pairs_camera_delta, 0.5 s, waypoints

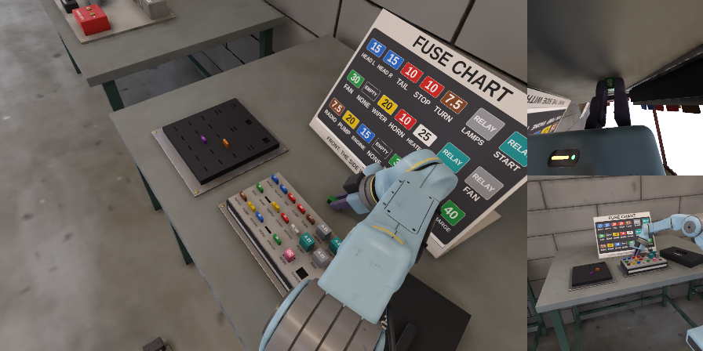R 153 57 697, -51 25 83, -56 63 -54, 11. Base. Camera 585, 2 -63 -78

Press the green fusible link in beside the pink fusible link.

position x=-14 y=-36 z=-81 rotation rx=-8.6 ry=+11.2 rz=-4.8 grip=-4 | base forward=+0 left=+0 turn_left=+0.0
